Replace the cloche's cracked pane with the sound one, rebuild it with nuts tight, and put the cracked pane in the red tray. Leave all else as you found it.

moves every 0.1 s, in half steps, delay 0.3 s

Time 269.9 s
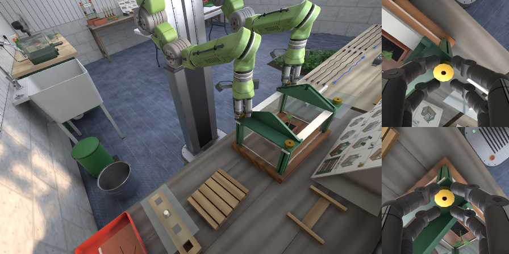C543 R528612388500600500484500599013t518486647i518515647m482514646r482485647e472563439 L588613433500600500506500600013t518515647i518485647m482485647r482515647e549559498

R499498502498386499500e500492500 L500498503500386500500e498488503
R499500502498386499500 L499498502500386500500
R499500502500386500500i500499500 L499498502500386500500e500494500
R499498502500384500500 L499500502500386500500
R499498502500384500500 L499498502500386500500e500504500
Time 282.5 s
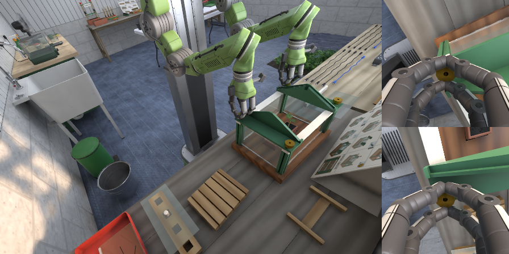C543 R527612388500600500527500404000t519494647i518505646m482508646r482497645e474574438 L588613433500600500504500400000t519505644i518497645m482497646r482503647e550574496

R500502503m500489495 Li500510495m500512494r500487494
R500504503500492500500t499506497i500492496m500493497r500505498 L502500504500492500500t499499499i500505497m500506496r500493496
R500502503500458500500t499498498i500502498m500500499r500496500 L500502503500456500500t499505501i500496500m500496499r500503499
R500502503500418500500t499492500i500508500m500505501r500489502 L502502501500418500500t499508502i500489501m500489500r500510500
R502502501500398500500t500492500i500508501m500509502r500488502 L502500501500396500500t499508502i500487502m500488501r500512501
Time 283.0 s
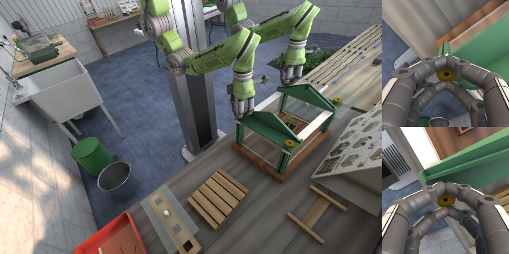C543 R527612388500600500521500402000t519494647i518505646m482508646r482497645e474574438 L588613433500600500498500400000t519505644i518497645m482497646r482503646e550574496

R502500501498394499500m500509502r500489502 L502498504498392499500t500507501i500487502m500489501r500513502
R500500503498394499500r500494501 L500498503498392499500t500502501i500493501m500494501r500510502
R499498504500394500500m500501500r500499500 L500500503500392500500i500499500m500499500e499494502
R499500504500394500500i500502500m500499500 L499500502500394500500t500499500m500501500r500499500
R499500502500394500500r500502500 L499498502500394500500i500502500
